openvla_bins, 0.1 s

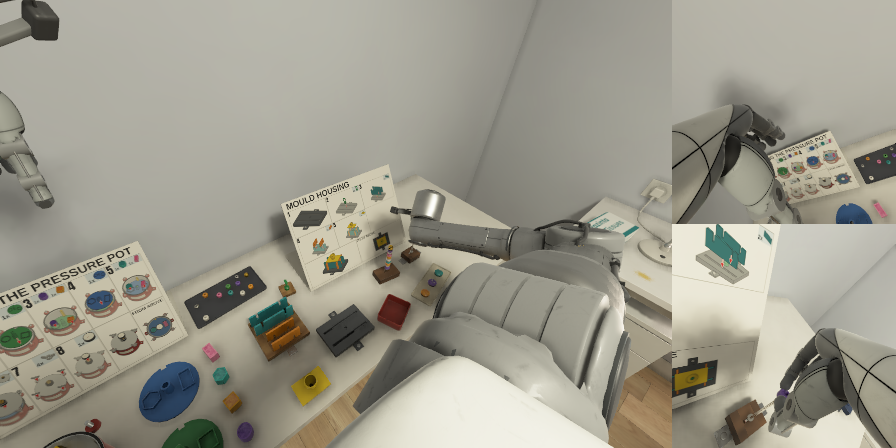R 268 24 993, 2 71 70, 35 -66 67, 2, tips 17 37 122, 19 63 123, 7 49 67, -11 46 60. L -374 -59 366, 0 75 66, 78 41 -47, 104, tips 9 10 133, 25 -112 135, 6 -113 135, -11 -113 131. Base. Camera 802, 0 -75 -66

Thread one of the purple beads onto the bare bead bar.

128 132 132 128 128 128 0 128 128 128 128 128 128 128 128 128 128 128 128 128 128 128 128 128 128 255 128 128 128 128 128 128 128 128 128 128 128 128 128 128 128
